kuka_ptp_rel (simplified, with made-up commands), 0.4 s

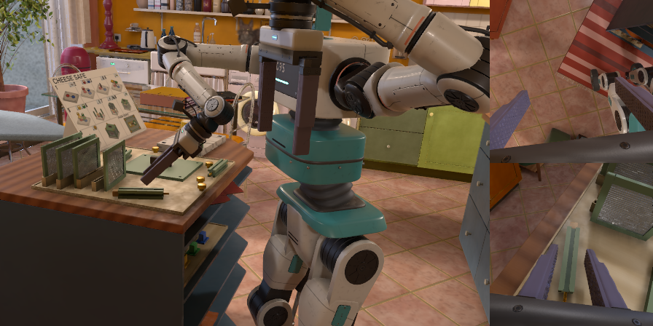R joints 94 23 -117 129 -140 96 129, 452 -124 930, 68 -19 -71, -27 -96 0, 41. L joints 149 77 -112 116 -62 116 -137, 310 370 1170, 0 0 -100, 0 -100 0, 128. Torso joints 394. Base. Camera 618 1008 1356, -34 -88 -32, -94 34 5

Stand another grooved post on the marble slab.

R: PTP_REL {A1 -3.25, A2 -0.70, A3 -2.56, A4 -2.39, A5 -4.06, A6 -1.25, A7 1.05}
